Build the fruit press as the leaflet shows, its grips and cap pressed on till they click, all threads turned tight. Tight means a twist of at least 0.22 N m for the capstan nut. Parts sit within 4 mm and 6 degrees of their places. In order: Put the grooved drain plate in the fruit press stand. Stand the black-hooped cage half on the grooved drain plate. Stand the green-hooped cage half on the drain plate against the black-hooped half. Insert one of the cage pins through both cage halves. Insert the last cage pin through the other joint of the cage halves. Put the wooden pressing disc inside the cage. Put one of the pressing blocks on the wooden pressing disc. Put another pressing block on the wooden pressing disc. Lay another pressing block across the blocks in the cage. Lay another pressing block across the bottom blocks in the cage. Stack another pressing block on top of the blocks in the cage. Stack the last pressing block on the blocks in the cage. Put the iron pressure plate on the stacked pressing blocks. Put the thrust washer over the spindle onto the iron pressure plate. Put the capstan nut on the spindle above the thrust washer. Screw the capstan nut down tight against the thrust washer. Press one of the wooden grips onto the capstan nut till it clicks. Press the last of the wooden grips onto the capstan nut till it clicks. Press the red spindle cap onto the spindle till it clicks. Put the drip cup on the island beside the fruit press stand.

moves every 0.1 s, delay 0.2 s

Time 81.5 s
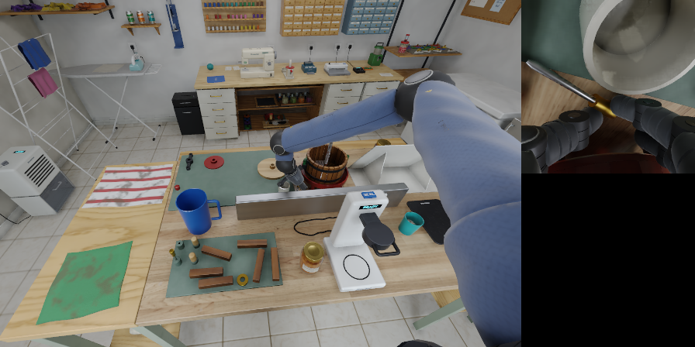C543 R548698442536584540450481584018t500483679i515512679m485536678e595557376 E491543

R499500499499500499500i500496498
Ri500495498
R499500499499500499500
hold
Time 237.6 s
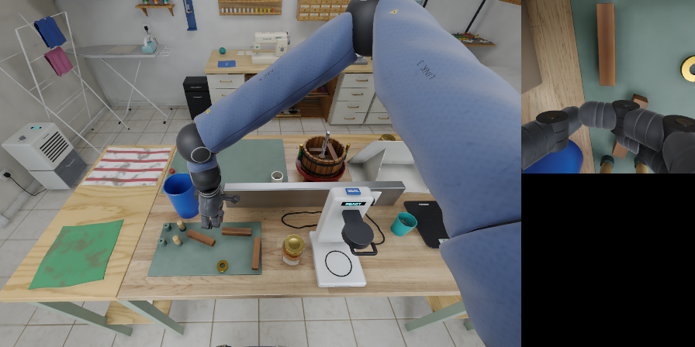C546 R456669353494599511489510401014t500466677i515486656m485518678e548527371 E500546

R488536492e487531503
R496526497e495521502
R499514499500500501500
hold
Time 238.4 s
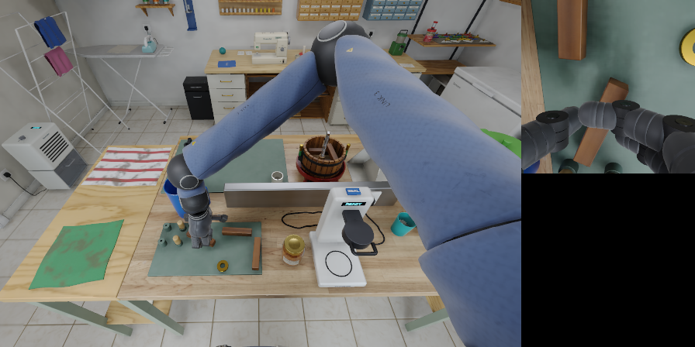C546 R449685348492599509495509400014t500466677i515486656m485518678e540540372 E500546

R500499499
R500500499
hold
hold
hold
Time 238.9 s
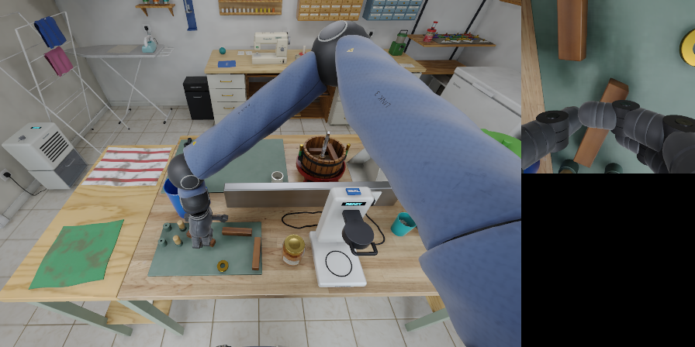C546 R449685348492599509495509400014t500466677i515486656m485518678e540540372 E500546

R497509498
R494519498
R495521498
R497517499
R499509499
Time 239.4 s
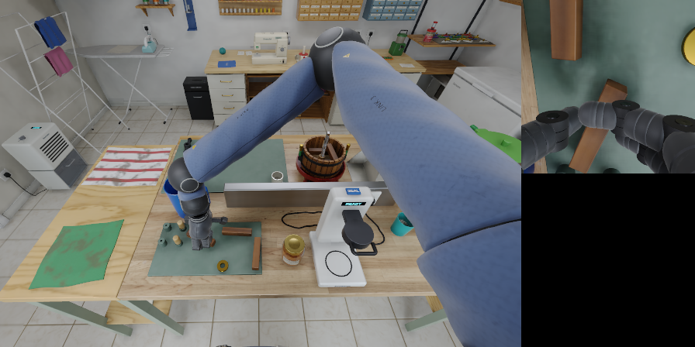C546 R448690348492599509495508400014t500466677i515486656m485518678e538546372 E500546

hold
R500499499m500501500
hold
R499499499
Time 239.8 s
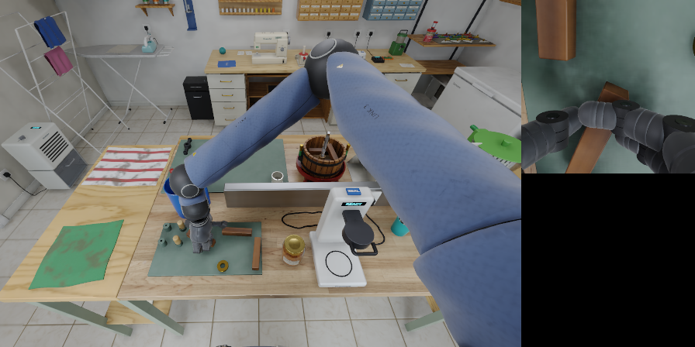C546 R448694348492599509495509400014t500466677i515486656m485518678e538548372 E500546

hold
Rt500510500m500492500
hold
hold
Rt500505499m500495499
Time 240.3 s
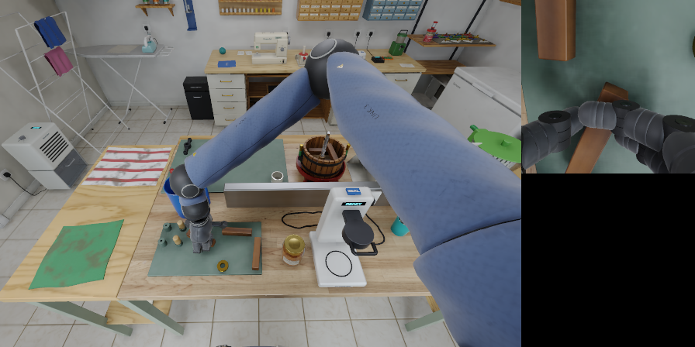C546 R448694348492599509495509400005t500472677i515486656m485514679e538548372 E500546

Rt500507498m500492498
Rt500510498m500490497
Rt500512497m500487496
Rt500513496m500485494
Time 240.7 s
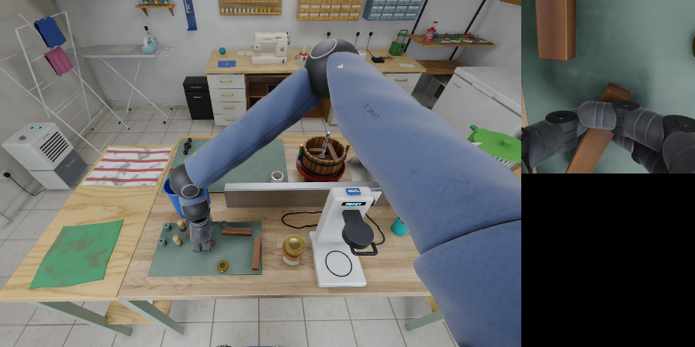C546 R448694348492599509495509400003t500474677i515486656m485513679e538548372 E500546

Rt500514495m500482493
hold
hold
R499487499e502490500
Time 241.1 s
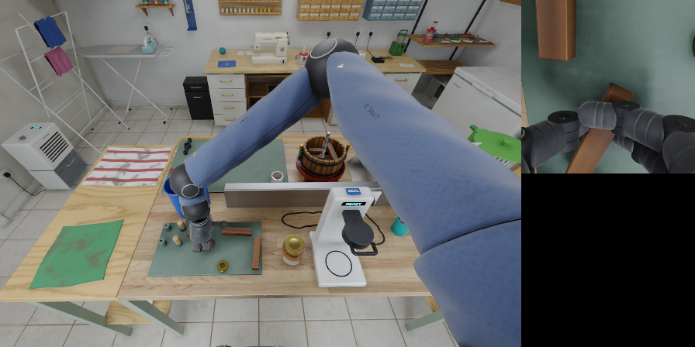C546 R448694348492599509495509400002t500476677i515486656m485514679e538548372 E500546

R500474500e503478499
R505461504500497499500
R512456509500494499500
R525459522502488499500
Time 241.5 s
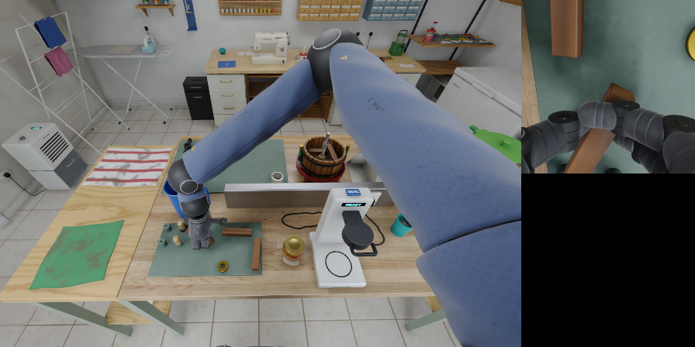C546 R449685349492599509497509400002t500476677i515486656m485514680e540539372 E500546

R537468533503482499500
R544474538502479499500e552469495
R544475540502479499500e554470493
R544475540503478499500e556474491
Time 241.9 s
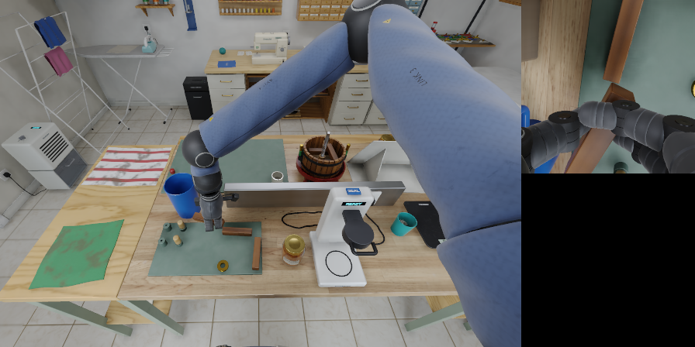C546 R463670361491599510520512403002t500476677i515486656m485514680e558524371 E500546

R544476539503478499500e554475488
R543476538503478499500e552477486
R544475540504478500500e553479484
R544476540503479500500e551482483
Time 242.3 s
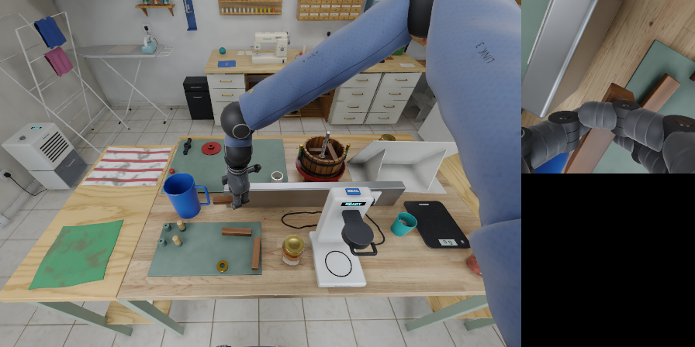C546 R482660378488599511550515415002t500476677i515486656m485514680e580512366 E500546

R544477540503479500500e547484482
R543476539503478501500
R543475540503478501500e551502482
R544476539503479501500e548508483
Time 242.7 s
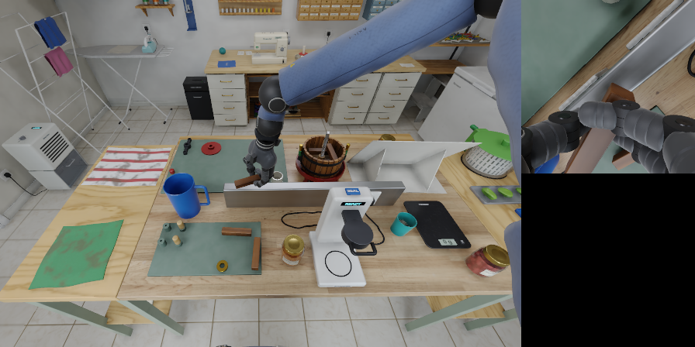C546 R500650396483598510574520436002t500476677i515486656m485514680e600505358 E500546

R544477539503478501500e544514485
R543475540503478501500e536510486
R543477539502478501500e530510488
R542476540502478502500e524509490
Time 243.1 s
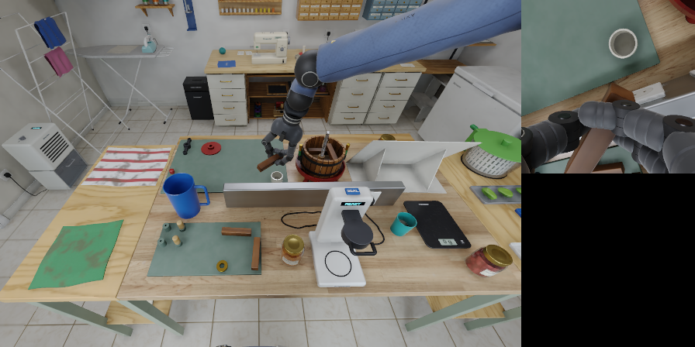C546 R519641413477597508590524463002t500476677i515486656m485514680e619508350 E500546

R543476540502478502500
R544476540502478501500e506499496
R542476539502478501500e500504501
R541478538501479502500
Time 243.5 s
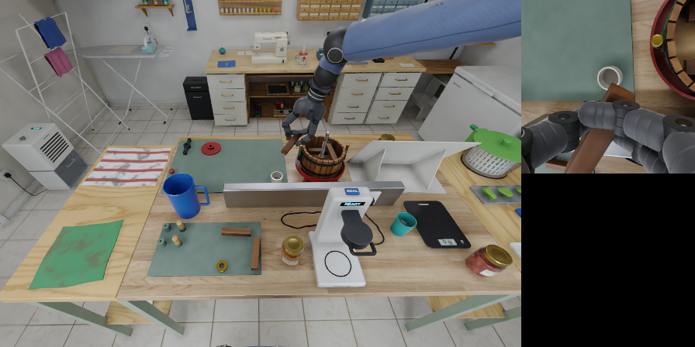C546 R538631430472596502596528495001t500476677i515486656m485514680e626509346 E500546

R539482535501481502500
R536491533501482501500
R531504530501483501500
R523519523501487501500
